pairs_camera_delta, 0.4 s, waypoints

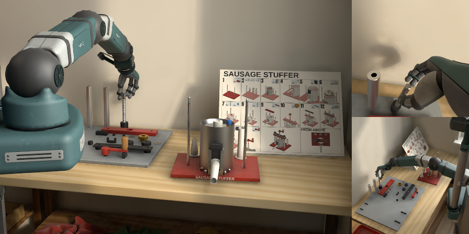R -196 -83 1888, -29 86 42, 56 -20 81, 32, tips 15 23 125, 24 71 125, 7 71 125. Base. Camera 1391, 1 -97 -25

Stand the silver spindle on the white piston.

position x=+0 y=+0 z=+0 rotation rx=+0.0 ry=+0.1 rz=+0.0 grip=-14 thumb thumb_x=+0 thumb_y=+8 thumb_z=+0 index index_x=+0 index_y=-7 index_z=+0 middle middle_x=+0 middle_y=-8 middle_z=+0 | base forward=+0 left=+0 turn_left=+0.0
